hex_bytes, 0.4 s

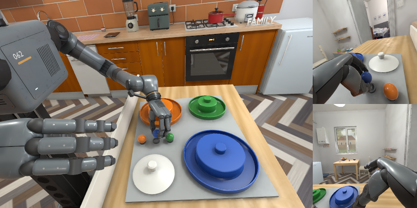R -136 183 177, 55 64 53, 83 -40 -38, 96, tips 17 -13 122, 29 106 123, 6 107 125, -18 107 121. L -43 475 451, -15 89 -42, -65 23 72, 29, tips 17 -22 124, 25 -68 125, 6 -65 125, -13 -40 63. Camera 531, -6 59 81, 99 10 0

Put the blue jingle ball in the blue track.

80080080080080080000080080080080080080080080080080080080065057D5BD9137555B3DC47FF7F27FF8008008008008008007FF8007DB
